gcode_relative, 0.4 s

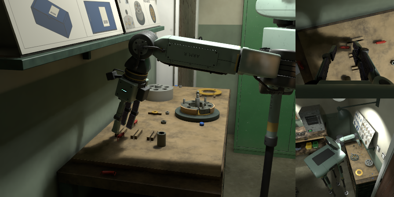R 807 67 921, 22 -22 -95, -70 -71 0, 46. Camera 995 932 1244, -28 -92 -27, -95 30 -1

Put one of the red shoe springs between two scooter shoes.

G91 G1 X2.6 Y-3.7 Z-12.8
